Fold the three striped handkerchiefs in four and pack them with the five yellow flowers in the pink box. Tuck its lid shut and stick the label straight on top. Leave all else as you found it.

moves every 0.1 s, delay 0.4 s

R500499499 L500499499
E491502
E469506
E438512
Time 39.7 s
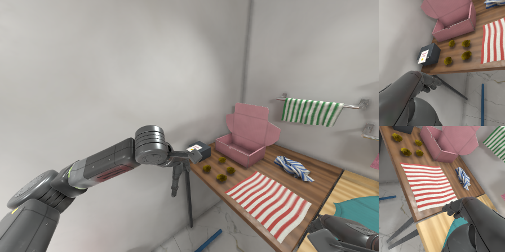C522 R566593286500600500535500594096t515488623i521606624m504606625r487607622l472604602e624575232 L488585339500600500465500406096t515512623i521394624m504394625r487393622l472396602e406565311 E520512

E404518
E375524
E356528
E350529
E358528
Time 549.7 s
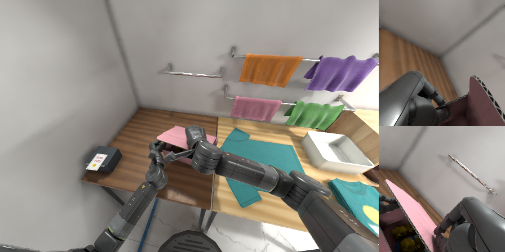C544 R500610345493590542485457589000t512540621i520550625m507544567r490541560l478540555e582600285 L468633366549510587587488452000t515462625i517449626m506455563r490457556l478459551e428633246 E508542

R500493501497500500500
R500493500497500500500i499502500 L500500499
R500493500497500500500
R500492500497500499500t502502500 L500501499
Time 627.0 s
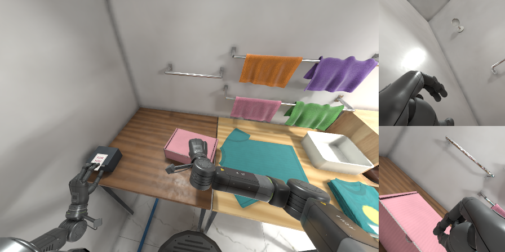C544 R504627343499590544497456590000t510546622i521549625m506544569r490541561l478540555e584605282 L395637324512512598505599487037t515479624i524427625m506427625r490460566l479461559e378597227 E508542

L494501496501498501500
hold
L501499501
hold
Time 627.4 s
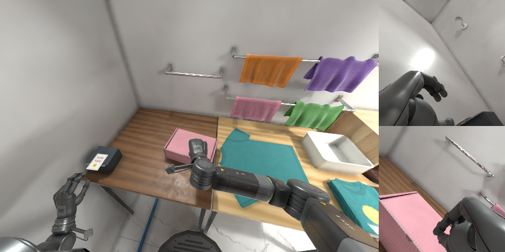C544 R505627343499590544497456590000t510546622i521549625m506544569r490541561l478540555e584605282 L383641315501511599501599489037t515479624i524427625m506427625r490460566l479461559e379598223 E508542

hold
hold
L501500501
L501500502
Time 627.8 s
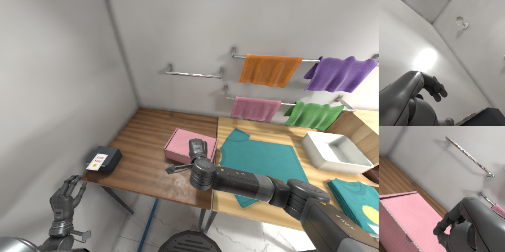C544 R505627343499590544497456590000t510546622i521549625m506544569r490541561l478540555e584605282 L382642314500510599501599490037t515479624i524427625m506427625r490460566l479461559e379598223 E508542

hold
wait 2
L501500503500501500500t500495500i500504500m500505500
L501502505
L500504508501502501500i500504500m500505500
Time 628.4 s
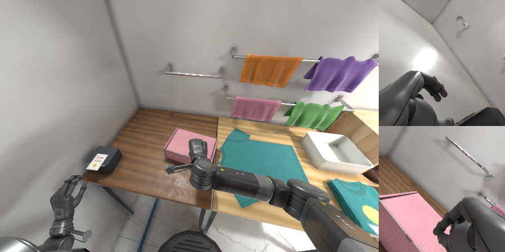C544 R505627343499590544497456590000t510546622i521549625m506544569r490541561l478540555e584605282 L382642314500510599501599490037t515479624i524427625m506427625r490460566l479461559e379599223 E508542

L500506510502502501500t500497500i500504500m500505500
L500506512503503500500t500497500i500504500
L500506514503503500500t500501500i500499500m500501500
L500505514502503500500t500495499i500502499m500502499r500500499l500500499
L500504514502503500500t500499500i500502500m500501500r500499500l500500501
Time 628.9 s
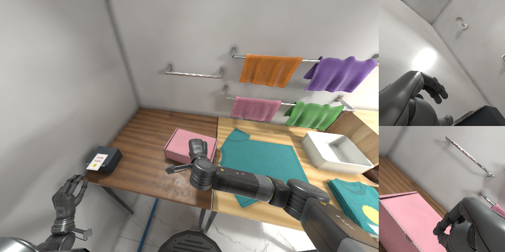C544 R505627343499590544497456590000t510546622i521549625m506544569r490541561l478540555e584605282 L382644316501509600500600491028t515474624i524431625m506432625r490460566l479461559e380600225 E508542

L500503514i500501500r500500499l500499500
L501502514501502501500t500496499i499502500m500503499r500500498l500500499
L502501514t500500501i500501500m500499500r500501500l501500500
L502500514t500498500m500501500r500500501l500501500
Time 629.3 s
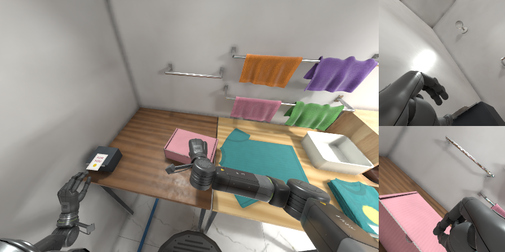C544 R505627343499590544497456590000t510546622i521549625m506544569r490541561l478540555e584605282 L381646321505505600500600495022t515472624i524433625m506435625r490460566l479461559e383605230 E508542

L502501513t500495499i500502500m500502500r500500499l500500499
L502500513t500501500i500500501m500499500r500500501l500500501
L501500511m500498501l500500501
L501499508i500499500
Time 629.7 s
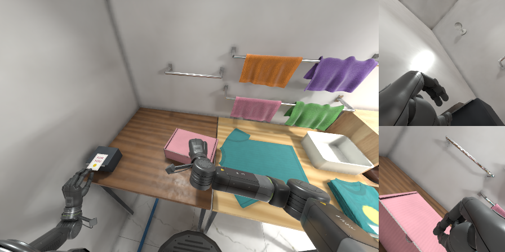C544 R505627343499590544497456590000t510546622i521549625m506544569r490541561l478540555e584605282 L382647327508504600499600496019t515470624i523435625m506436625r490460565l479461559e385609235 E508542

hold
hold
hold
hold
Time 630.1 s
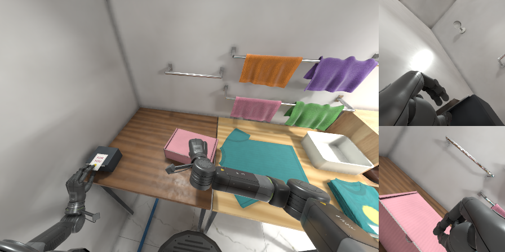C544 R505627343499590544497456590000t510546622i521549625m506544569r490541561l478540555e584605281 L382648331508504600499600496019t515470624i524435626m506436625r490460566l479461560e387611238 E508542

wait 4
Lt500495500i500504500m500506499
hold
Lt500495500i500504500m500505500
Lt500496500i500505500m500504500
Lt500496500m500504500
Lt500496500i500505500m500505500
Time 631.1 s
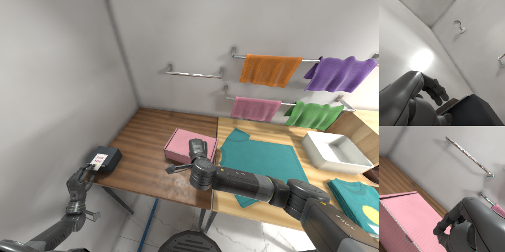C544 R505627343499590544497456590000t510546622i521549625m506544569r490541561l478540555e584605281 L382648332508504600499600496019t515470624i524436625m506436625r490460566l478461560e387611239 E508542

Lt500496500i500505500m500505500
Lt500496500i500505500m500505500
Lt500496500i500505500m500499500
Lt500499499i500502499m500502499
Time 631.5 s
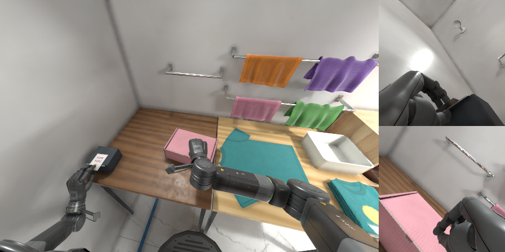C544 R505627343499590544497456590000t510546622i521549625m506544569r490541561l478540555e584605281 L382648332508504600499600496006t515464624i524442625m506443625r490460566l478461560e387611239 E508542

Lt501494498i499504498m500504498r500499498l501500499
Lt501488495i498506496m499508496r500500497l501500497
L501499500t501485494i498508497m499508496r500500497
Lr500500497l501500497
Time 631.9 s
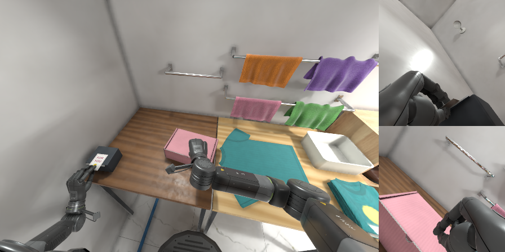C544 R504627343499590544497456590000t510546622i521549625m506544569r490541561l478540555e583605282 L382647332508504600499600496000t515460625i524446626m506446626r490460566l478461560e387611239 E508542

Lt502487495r500500497l501500497
Lr500500497
Lr500500497l500500498
Lr500500497l500500498
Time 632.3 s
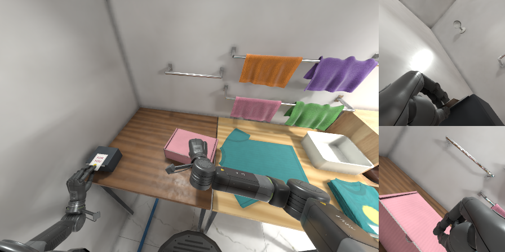C544 R504627343499590544497456590000t510546622i521549625m506544569r490541561l478540555e584605281 L382647332508504600499600496000t515459624i524447625m506447625r490460564l479461558e387611239 E508542

Ll500499498
hold
L501498499r499499498l500499499
L501496498499500500500
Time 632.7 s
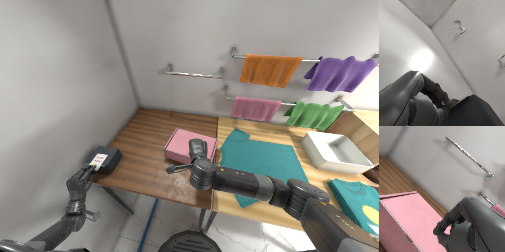C544 R504627343499590544497456590000t510546622i521549625m506544569r490541561l478540555e584605281 L382647332508504600499600496000t515458624i524447625m506447625r490460560l479461555e387611239 E508542

L500495497
L500494497498500500500r500498499l500499499
L501494496
L501493495499499500500
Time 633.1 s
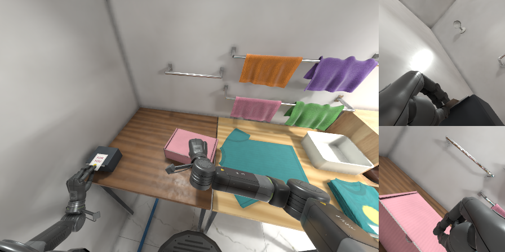C544 R504627343499590544497456590000t510546622i521549625m506544569r490541561l478540555e584605281 L382647332508504600499600496000t515458624i524447625m506447625r490460557l479460552e387610239 E508542

L501493497499499500500
L500494499
L501495499498500500500
L501495498
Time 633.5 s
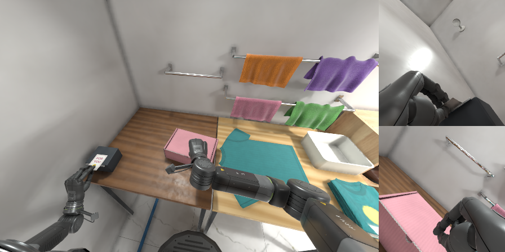C544 R505627343499590544497456590000t510546622i521549625m506544569r490541561l478540555e584605281 L382646331508507599499600493000t515458624i524448625m506447625r490458556l478459551e385608236 E508542

L501494498
L500494498499500500500
L500494499
L501494498498500500500
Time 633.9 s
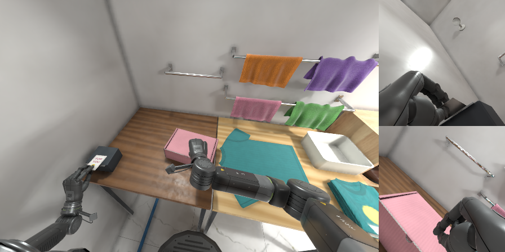C544 R505627343499590544497456590000t510546622i521549625m506544569r490541561l478540555e584605281 L382644330507509599500600491000t515458624i524448625m506447625r490458556l478459551e383606234 E508542

L501495498e493491499
L501494498498501500500e493491499
L501494499e494492499
L501494499499500501500
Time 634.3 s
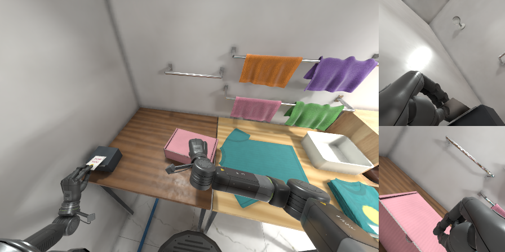C544 R505627343499590544497456590000t510546622i521549625m506544569r490541561l478540555e584605282 L381642329507510599500600490000t515458624i524448625m506447625r490458556l478459551e381603233 E508542

L501495498499500501500
L501495498499500500500
L501496499499500500500
hold
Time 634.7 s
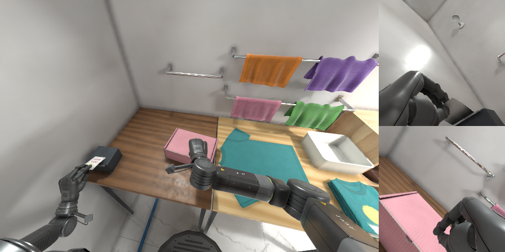C544 R505627343499590544497456590000t510546622i521549625m506544569r490541561l478540555e584605282 L382640329508512599500599488000t515458624i524448625m506447625r490458556l478459551e378599232 E508542

hold
hold
R502500501499499500500 L503491501499500500500
R502500502498498500500 L506481501498500500500
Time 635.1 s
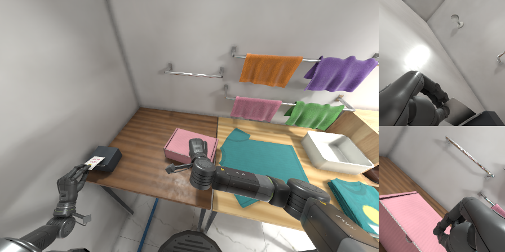C544 R505627343499590544497456590000t510546622i521549625m506544569r490541561l478540555e584605282 L382638328507514599499599486000t515458624i524448625m506447625r490458556l478459551e377597231 E508542

R504499504498497500500 L510471501497501500500
R505499506497496500500 L515468501496502500500
R506499508496494500500 L521472503497502501500
R507499509496492499500 L525480504497502501500t500487495i498507497r500499499l500499500
R510500510496491499500 L529486506498503500500e496491504
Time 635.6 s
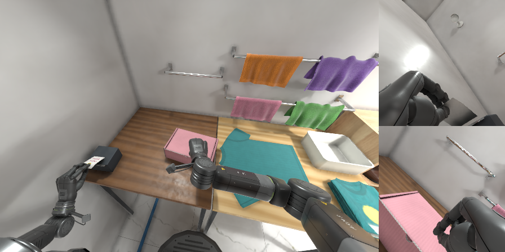C544 R505627343498590543496457590000t510546622i521549625m506544569r490541561l478540555e584604282 L382635328507515599499599485000t515458624i524448625m506447625r490458556l478459551e375594230 E508542

R512500512496490499500 L533488508498503500500e498496505
R514500513496490499500 L538490509499503500500e501503504
R515501514496490499500 L541491510499503501500
R515501514496489499500 L543492512499503501500
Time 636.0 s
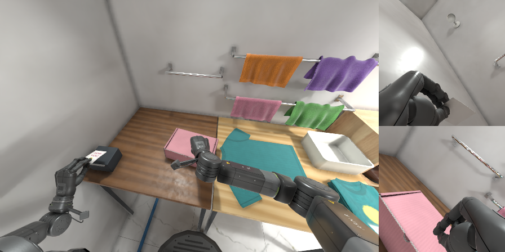C544 R506627345496592539489461591000t510546622i521549625m506544569r490541561l478540555e588601282 L389625329509520598498598481000t515458623i524448625m506447625r490458556l478459551e370583229 E508542

R515501514496489499500 L545493513498503500500
R514500514496490499500e515480503 L546494513498504500500
R513501514496490499500 L546495513498504500500
R512501514496490499500 L545496513498504500500
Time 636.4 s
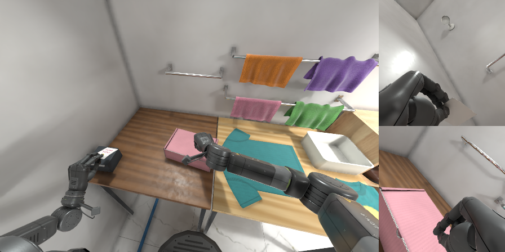C544 R511628350493594533476467591000t510546622i521549625m506544569r490541561l478540555e595596282 L404622332513522597497598479000t515458623i524448625m506447625r490457556l478458551e370584230 E508542

R510501512496490499500 L545497513498503500500
R507501511497491499500 L543498512499503501500e516526509
R505501510497492499500 L543498511e518527510
R503501509498494500500 L541500511499502500500
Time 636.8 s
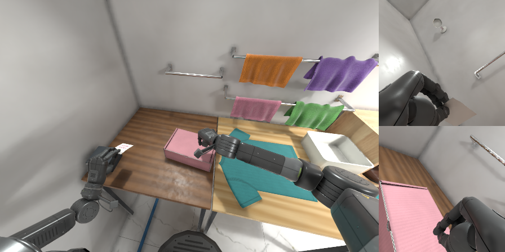C544 R516628355490596526462472588000t510546622i521549625m506544569r490541561l478540555e600588283 L421620337517524596496597476000t515458623i524448625m506447625r490457556l478458551e374592232 E508542

R503501509498495500500 L541500511499502500500
R503501509498496499500 L541500511500502500500
R503501509499496499500 L541501510500502500500
R502501508499496499500 L540502511500502500500
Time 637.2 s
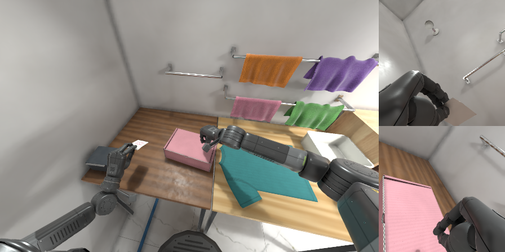C544 R519629359489597520451477584000t510546622i521549625m506544569r490541561l478540555e602582285 L438619342520525595494597475000t515458623i524448625m506447625r490457556l478458551e380603235 E508542

R502502507499496499500 L540502511500502500500
R502501507498495499500 L541502511500502500500
R503502507498495499500 L541503511500502500500
R502501507499496499500 L540503511500502500500e529516517
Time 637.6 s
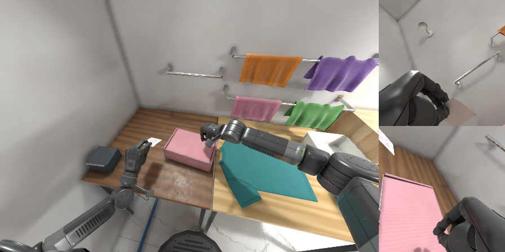C544 R520630363489598517445479581000t510546622i521549625m506544569r490541561l478540555e601579287 L455619346522526594494597475000t515458623i524448625m506447625r490457556l478458551e391615238 E508542

R502502506499496499500 L540504511500502500500
R501501506499496499500 L540505511500502500500
R501501506499496499500e495493505 L540506511500502500500
R501501505499496499500 L539506510
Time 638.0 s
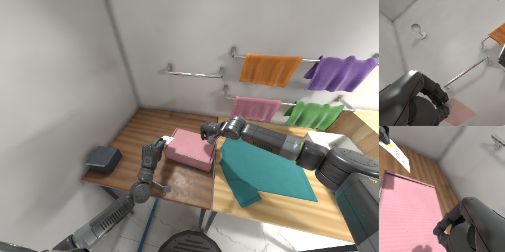C544 R520631366489598514440482578000t510546622i521549625m506544569r490541561l478540555e599577289 L471621351524526594494597475000t515458623i524448625m506447625r490457556l478458551e404624243 E508542

R502501504499496499500 L536506509500502500500
R501501502499496499500 L529505508
R500500501499497499500 L521504506
L511502502
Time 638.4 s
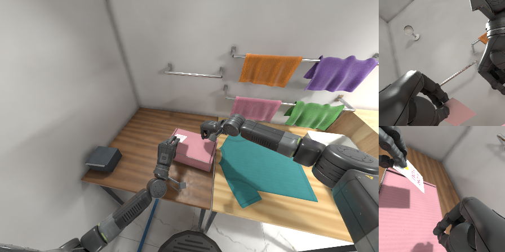C544 R521632368490599512436484575000t510546622i521549625m506544569r490541561l478540555e597575291 L487623355526526593493597475000t515458623i524448625m506447625r490457556l478458551e416629250 E508542

hold
L500498499
hold
hold
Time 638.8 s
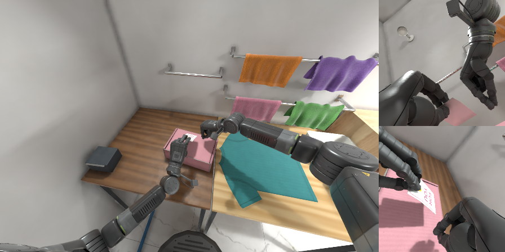C544 R521633370490599510431486571000t510546622i521549625m506544569r490541561l478540555e595574292 L499626359528525593493597476000t515458623i524448625m506447625r490457556l478458551e426632255 E508542

hold
hold
L499499498
hold
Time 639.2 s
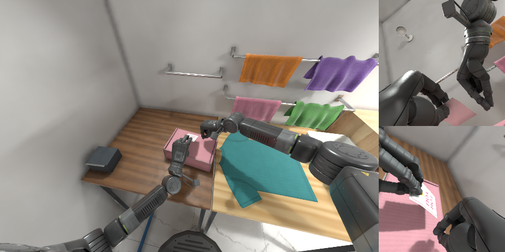C544 R521633370491599510431487571000t510546622i521549625m506544569r490541561l478540555e595574292 L500626359528526592493597475000t515458623i524448625m506447625r490457556l478458551e427632255 E508542

hold
hold
L500501500
L500502501
L501504501499501501500
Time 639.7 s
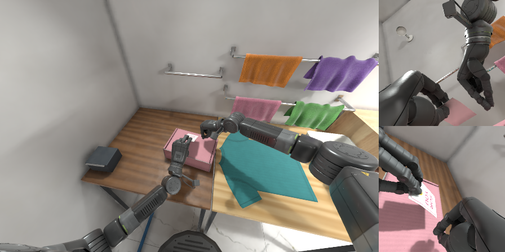C544 R521633370491599510431487571000t510546622i521549625m506544569r490541561l478540555e595574292 L500626358528526592493597475000t515458623i524448625m506447625r490457556l478458551e427632255 E508542

L502505501
L502506502t502487495i498507497
L502507502
L501507501
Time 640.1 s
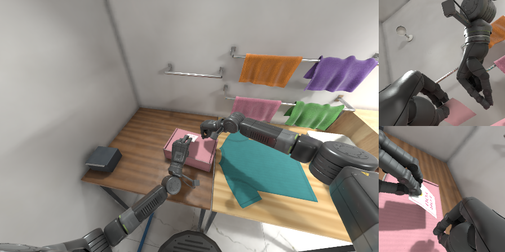C544 R521633370491599510431487571000t510546622i521549625m506544569r490541561l478540555e595574292 L500627359528526592493597475000t515458623i524448625m506447625r490457556l478458551e427632255 E508542

L501507500499500500500
L501507500
L500507500499501500500
L500507499498501501500
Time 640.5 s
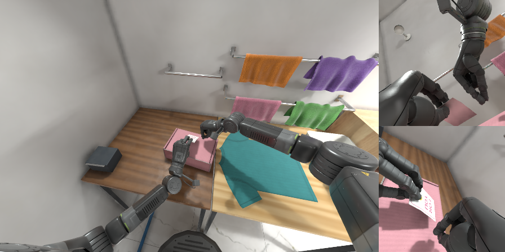C544 R521633370491599510431487571000t510546622i521549625m506544569r490541561l478540555e595574292 L500630360529527592492596474000t515458623i524448625m506447625r490457556l478458551e427632257 E508542

L499506499497500501500
Ri499499499 L500505499496500501500
L500503498496500502500e499501497
L500502498495500502500
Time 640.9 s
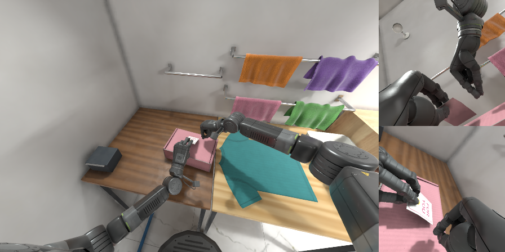C544 R521633370491599510431487571000t510546622i521549625m506544569r490541561l478540555e595574292 L501633360529528591492596473000t515458623i524448625m506447625r490457556l478458551e427631257 E508542

Ri500499500 L499502498495500502500
L499501498495500501500
L499500498495500501500
L500501499495500501500
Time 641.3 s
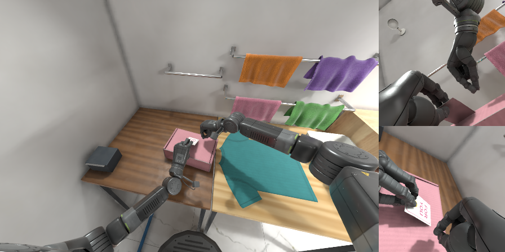C544 R521633370491599510431487571000t510546621i520549625m506544569r490541561l478540555e595574292 L501635360529534590489594468000t515458623i524448625m506447625r490457556l478458551e427632256 E508542

L500501499495500502500
L499501499495500502500e506502492
L499501498495500502500e504501494
L500501499495500501500e503501496
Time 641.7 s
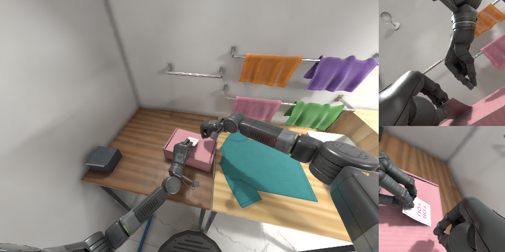C544 R521633370491599510431487571000t510546621i521549625m506544569r490541561l478540555e595574292 L500636359528541587488591461000t515458623i524448625m506447625r490457556l478458551e428632253 E508542

L500501499495500501500e503501497
L500500500495500502500e502501498
L500500499496500502500
Rt502500500 L500500499497500501500e498499503
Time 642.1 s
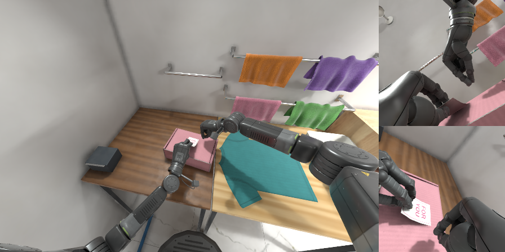C544 R521633370491599510431487571000t510546622i521549625m506544569r490541561l478540555e595574292 L500638359527547584485588455000t515458623i524448625m506447625r490457556l478458551e431633250 E508542

L500500499497500500500e495498505
Le495498505
hold
hold
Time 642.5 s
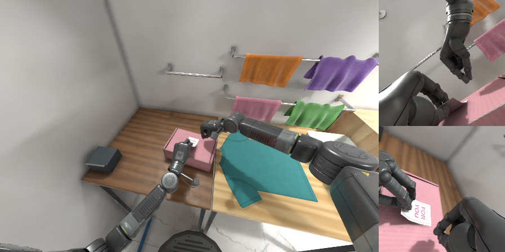C544 R521633370491599510431487571000t510546622i521549625m506544569r490541561l478540555e595574292 L500638359526553581483585450000t515458623i524448625m506447625r490457556l478458551e432634249 E508542

R497499500
R494500502
R489501503
R486502504
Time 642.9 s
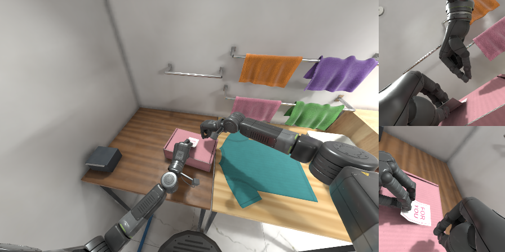C544 R521633370491599510431487571000t510545621i521549625m506544569r490541561l478540555e595574292 L500639359526555580484584448000t515458623i524448625m506447625r490457556l478458551e430633251 E508542

R485503505
R485505505
R485506505
R486506504
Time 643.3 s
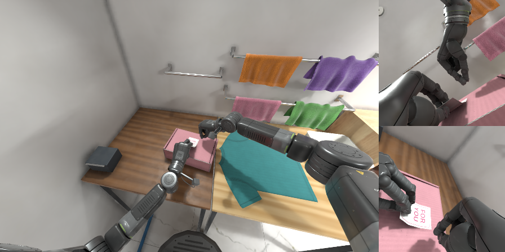C544 R518633371491599510431487571000t510545621i521549625m506544569r490541561l478540555e593575293 L500639359526555580483584448000t515458623i524448625m506447625r490457556l478458551e430633251 E508542

R488507504
R489508503 L500499499
R490507502
R493504501
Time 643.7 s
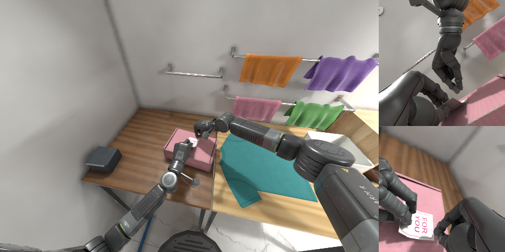C544 R512636373491599509431487571000t510545621i521549625m506544569r490541561l478540555e587576296 L500639359526555580484584448000t515458623i524448625m506447625r490457556l478458551e430633251 E508542

R497502501
R499500500
hold
hold
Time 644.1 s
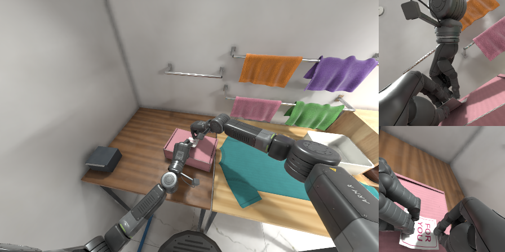C544 R508639375491599509431487571000t510545621i521549625m506544569r490541561l478540555e582578297 L500639359526555580484584448000t515458623i524448625m506447625r490457556l478458551e430633251 E508542

R500499499
R500500499
R501501499t502500500
R501502499
R501502499
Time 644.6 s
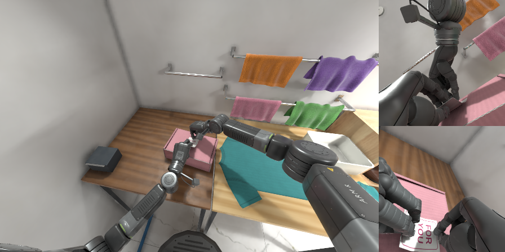C544 R508639375491599510431487571000t510545621i521549625m506544569r490541561l478540555e581579297 L500639359526555580484584448000t515458623i524448625m506447625r490457556l478458551e430633251 E508542

R500502499
hold
R500501499
R500501499t503504499i500495498m500500499
